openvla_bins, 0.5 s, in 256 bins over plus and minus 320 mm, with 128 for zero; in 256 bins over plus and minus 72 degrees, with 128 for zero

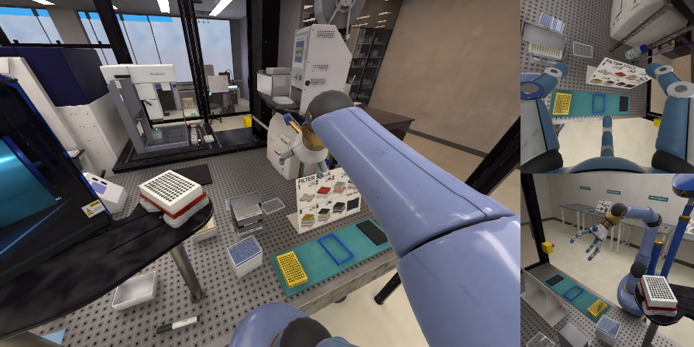R 135 -47 531, 9 20 98, 99 -16 -6, 121, tips 0 -68 146, 59 34 147, -59 34 147. Base. Camera 765, 0 -83 -57

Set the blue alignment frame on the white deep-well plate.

181 138 143 139 154 158 217 128 128 128 128 128 128 128 128 128 128 128 128
